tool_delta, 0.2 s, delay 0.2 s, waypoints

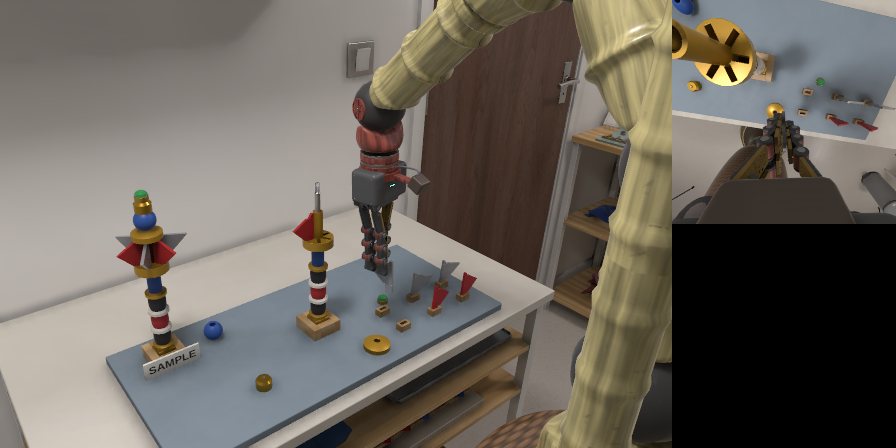R 81 513 885, 4 100 -3, 64 0 77, 4. Base. Camera 1471, 0 44 90, 100 -1 0

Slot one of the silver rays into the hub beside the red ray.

R515462463497502400496 B500500500
